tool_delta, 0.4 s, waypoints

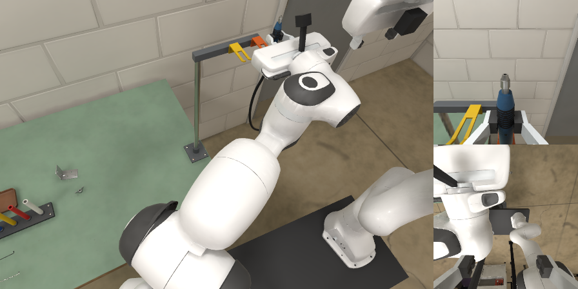R 351 350 486, 0 100 0, 92 0 40, 80. L 189 463 617, -46 0 89, 89 0 46, 18. Camera 1070, 6 85 52, 100 -7 0

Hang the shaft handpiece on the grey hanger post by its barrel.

R500500500 L497499524500500500482
